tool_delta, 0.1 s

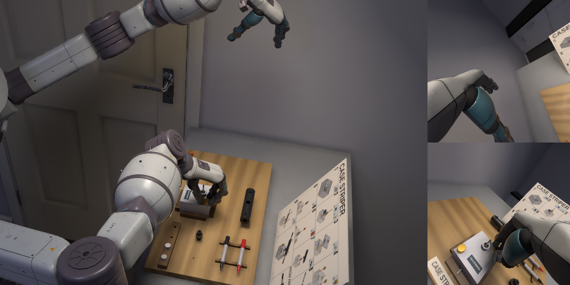R 44 1061 1055, 3 100 2, 98 -3 17, 7, tips 21 44 153, 34 72 155, 9 73 154. L 166 680 1332, -21 93 30, -97 -15 -21, 119, tips 21 14 152, 30 -130 154, 6 -130 154. Base. Camera 1157, 4 63 78, 100 -6 0

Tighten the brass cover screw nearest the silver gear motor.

R501501501499497549493t501507498i499496499m499495498 L500499500t500500500 B500500500
